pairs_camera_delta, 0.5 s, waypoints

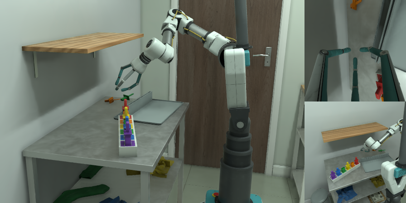R -172 -75 1785, -64 64 43, 47 77 -44, 35, tips 0 -24 199, 21 12 199, -20 12 199. Base. Camera 567, 1 -96 -27

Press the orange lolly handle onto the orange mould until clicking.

position x=-61 y=+0 z=+217 rotation rx=+16.0 ry=-7.7 rz=-8.5 grip=+1 thumb thumb_x=+0 thumb_y=+0 thumb_z=+0 index index_x=+0 index_y=+0 index_z=+0 middle middle_x=+0 middle_y=-1 middle_z=+0 | base forward=+0 left=+0 turn_left=+0.0
